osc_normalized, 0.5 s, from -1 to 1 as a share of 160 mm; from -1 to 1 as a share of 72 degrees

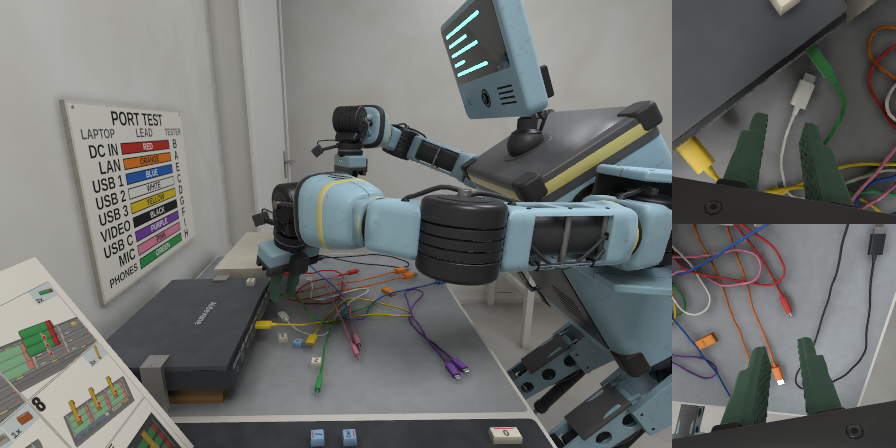R 510 -180 207, 3 2 -100, 35 -94 0, 23. L 652 104 78, 22 -25 -94, -76 -65 0, 27. Base. Camera 524 805 398, 2 -97 -25, -100 -2 -3

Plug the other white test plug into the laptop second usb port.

[0.000, 0.000, 0.000, 0.000, 0.000, 0.000, 0.58, -0.021, -0.096, -0.016, -0.002, 0.001, -0.120, 0.51, 0.000, 0.000, 0.000]
